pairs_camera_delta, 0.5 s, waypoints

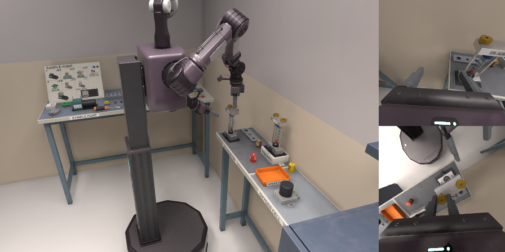R 248 -116 1479, 2 89 46, 18 -46 87, 23. L 146 -85 1633, 83 30 48, 33 43 -84, 92. Base. Camera 805, -2 -89 -46

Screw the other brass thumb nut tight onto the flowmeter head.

R: position x=+0 y=+1 z=-1 grip=-3 | L: position x=+26 y=+54 z=-107 rotation rx=+0.1 ry=+0.0 rz=-0.1 | base forward=+0 left=+0 turn_left=+0.0
